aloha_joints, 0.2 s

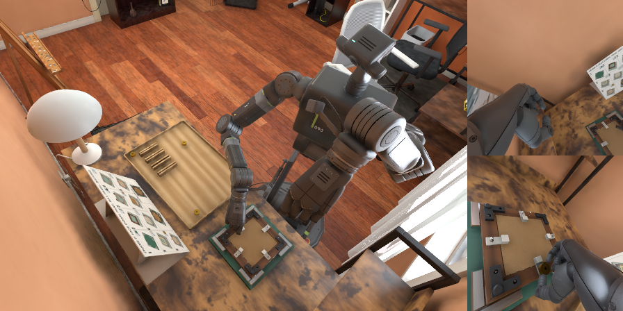R joints 27 33 -41 107 32 -68 16, 458 -126 54, 0 -1 -100, 87 49 0, 16, tips 17 25 107, 17 69 108, 7 43 73, -10 40 65, -21 39 59. L joints 121 -1 -56 33 65 -98 18, 580 33 621, 0 0 -100, -97 25 0, 6, tips 17 -32 106, 18 -62 108, 6 -43 74, -10 -41 66, -22 -39 59. Torso joints 320. Base. Camera 893 35 1145, -53 -27 -81, -56 82 8
[2.114, -0.015, -0.974, 0.575, 1.129, -1.712, 0.312, 0.06, 0.017, -0.032, 0.106, 0.018, -0.062, 0.108, 0.006, -0.043, 0.074, -0.010, -0.041, 0.066, -0.022, -0.039, 0.059, 0.479, 0.572, -0.718, 1.873, 0.558, -1.194, 0.288, 0.17, 0.017, 0.025, 0.107, 0.017, 0.069, 0.108, 0.007, 0.043, 0.073, -0.010, 0.040, 0.065, -0.021, 0.039, 0.059, 0.320, 0.000, 0.000, 0.000]

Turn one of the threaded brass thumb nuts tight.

[2.114, -0.014, -0.974, 0.575, 1.129, -1.713, 0.312, 0.06, 0.017, -0.032, 0.107, 0.017, -0.062, 0.108, 0.006, -0.043, 0.074, -0.010, -0.041, 0.066, -0.021, -0.039, 0.059, 0.613, 0.650, -0.798, 1.725, 1.044, -1.079, -0.313, 0.17, 0.017, 0.024, 0.107, 0.017, 0.069, 0.108, 0.007, 0.043, 0.074, -0.010, 0.040, 0.066, -0.022, 0.039, 0.059, 0.320, 0.000, 0.000, 0.000]
